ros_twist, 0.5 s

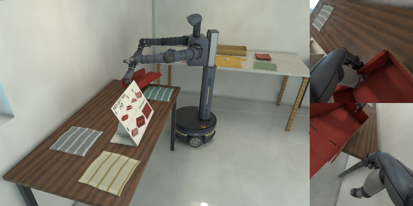R 625 -32 928, 0 0 -100, 47 88 0, 72, tips 15 3 125, 21 90 126, 4 91 125, -12 91 121, -28 92 108. L 680 392 876, -12 -17 -98, -59 -78 21, 4, tips 15 -36 124, 21 -56 125, 4 -55 125, -12 -53 121, -28 -53 109. Base. Camera 375 2167 1703, 4 -87 -50, -100 -3 -1

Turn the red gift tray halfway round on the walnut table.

right_twist: {linear: {x: 0.000, y: 0.000, z: 0.000}, angular: {x: 0.00, y: 0.00, z: 0.00}}
right_gripper: {position: 0.073}
right_thumb: {thumb_x: 0.000, thumb_y: 0.000, thumb_z: 0.000}
right_index: {index_x: 0.000, index_y: 0.000, index_z: 0.000}
right_middle: {middle_x: 0.000, middle_y: 0.000, middle_z: 0.000}
right_ring: {ring_x: 0.000, ring_y: 0.000, ring_z: 0.000}
right_little: {little_x: 0.000, little_y: 0.000, little_z: 0.000}
left_twist: {linear: {x: 0.019, y: 0.075, z: -0.040}, angular: {x: 0.01, y: 0.00, z: 0.48}}
left_gripper: {position: 0.000}
left_thumb: {thumb_x: 0.000, thumb_y: 0.000, thumb_z: 0.000}
left_index: {index_x: 0.000, index_y: 0.000, index_z: 0.000}
left_middle: {middle_x: 0.000, middle_y: 0.000, middle_z: 0.000}
left_ring: {ring_x: 0.000, ring_y: 0.000, ring_z: 0.000}
left_little: {little_x: 0.000, little_y: 0.000, little_z: 0.000}
cmd_vel: {linear: {x: 0.000, y: 0.000}, angular: {z: 0.000}}
